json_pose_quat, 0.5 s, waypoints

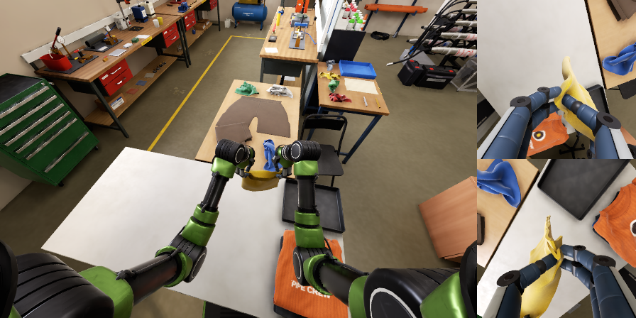R 572 -181 362, 2 3 -100, -88 -48 -3, 2, tips 0 -7 140, 12 14 145, -12 11 145. L 560 -30 374, 5 -4 -100, 75 -65 7, 0, tips 0 15 143, 12 -1 145, -12 2 144. Base. Head 0 52. Camera 113 -2 1042, 62 0 -79, 0 -100 0
{"right": {"position": [0.572, -0.181, 0.362], "rotation": [0.018, -0.860, 0.509, -0.003], "gripper": 0.002, "thumb": [0.000, -0.007, 0.140], "index": [0.012, 0.014, 0.145], "middle": [-0.012, 0.011, 0.145]}, "left": {"position": [0.560, -0.030, 0.374], "rotation": [0.029, 0.909, 0.415, 0.015], "gripper": 0.000, "thumb": [0.000, 0.015, 0.143], "index": [0.012, -0.001, 0.145], "middle": [-0.012, 0.002, 0.144]}, "base": [0.000, 0.000, 0.000], "head": [0.001, 0.902]}

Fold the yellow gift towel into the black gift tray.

{"right": {"position": [0.571, -0.181, 0.362], "rotation": [0.018, -0.860, 0.510, -0.004], "gripper": 0.000, "thumb": [0.000, 0.012, 0.130], "index": [0.012, -0.008, 0.135], "middle": [-0.012, -0.007, 0.136]}, "left": {"position": [0.559, -0.030, 0.375], "rotation": [0.030, 0.909, 0.415, 0.015], "thumb": [0.000, -0.011, 0.129], "index": [0.012, 0.020, 0.132], "middle": [-0.012, 0.021, 0.132]}, "base": [-0.027, -0.079, -0.249], "head": [0.000, 0.903]}
